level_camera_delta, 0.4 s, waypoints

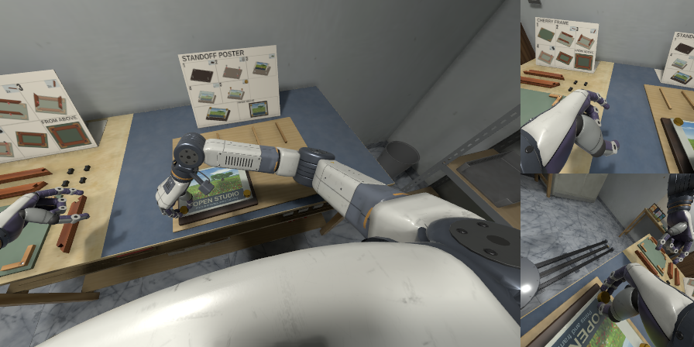R -243 518 213, 0 100 0, -80 0 -60, 20, tips 15 29 125, 24 63 126, 6 64 126, -10 40 67, -21 39 60. L -485 434 190, 48 77 42, 66 0 -75, 38, tips 11 -9 124, 21 -88 125, 5 -36 72, -9 -34 63, -20 -35 59. Base. Head -15 56. Camera 584, 0 83 56, 100 0 0

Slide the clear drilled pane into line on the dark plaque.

R500501500499513500482t503530487i498485494m499485493r500500496l501500497 L500500500500500500499t500500500i500501500m500500500r500501501l501500500 B500500500
